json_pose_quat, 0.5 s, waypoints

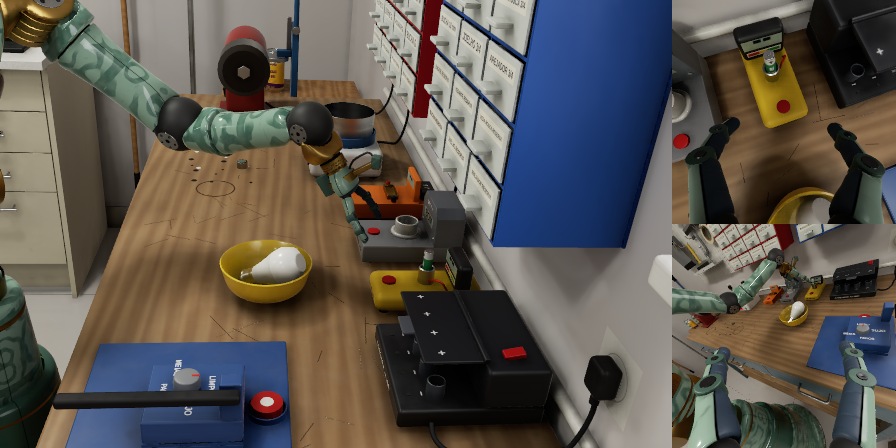R 338 -120 270, 16 95 -28, 91 -25 -32, 83, tips 0 -50 96, 0 49 97. L 528 378 125, 53 23 -81, 39 -92 -1, 70, tips 0 41 96, 0 -40 97. Camera 1044 -373 585, -54 71 -45, 77 63 6
{"right": {"position": [0.338, -0.120, 0.270], "rotation": [0.458, -0.690, -0.406, -0.386], "gripper": 0.083, "thumb": [0.000, -0.050, 0.096], "index": [0.000, 0.049, 0.097]}, "left": {"position": [0.528, 0.378, 0.125], "rotation": [0.064, -0.934, -0.186, -0.299], "gripper": 0.070, "thumb": [0.000, 0.041, 0.096], "index": [0.000, -0.040, 0.097]}}

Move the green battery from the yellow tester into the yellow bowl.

{"right": {"position": [0.338, -0.121, 0.270]}, "left": {"position": [0.566, 0.417, 0.109], "rotation": [0.087, -0.894, -0.197, -0.394]}}
